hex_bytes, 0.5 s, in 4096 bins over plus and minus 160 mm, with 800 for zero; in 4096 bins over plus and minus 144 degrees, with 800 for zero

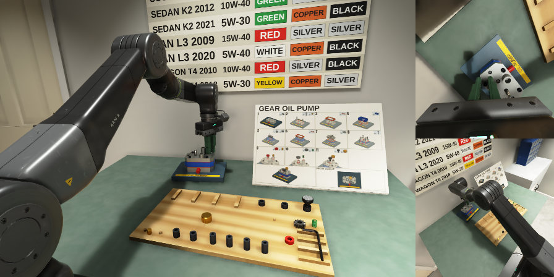R -5 315 910, -1 100 0, -70 0 -71, 15. Base. Camera 410, -1 28 96, 100 5 0

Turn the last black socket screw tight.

7D77B57FC8038004E3DE2800800800
